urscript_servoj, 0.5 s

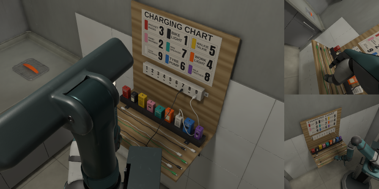R joints 90 47 138 -57 -13, 64 -442 944, -14 -27 -95, 18 -95 24, 13, tips 15 27 124, 16 67 126, 6 43 74. Torso joints 784. Base. Camera -139 378 1989, 8 -74 -67, -99 -11 0
servoj([1.5759, 0.8135, 2.4085, -0.9883, -0.2308])
rq_move(219)
set_thumb([0.015, 0.027, 0.124])
set_index([0.016, 0.067, 0.126])
set_middle([0.006, 0.043, 0.074])
set_torso([0.784])
set_base([0.000, 0.000, 0.0000])

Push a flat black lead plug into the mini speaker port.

servoj([1.5747, 0.8134, 2.4086, -0.9877, -0.2304])
rq_move(218)
set_thumb([0.014, 0.026, 0.124])
set_index([0.016, 0.068, 0.126])
set_base([-0.105, -0.011, 0.2162])
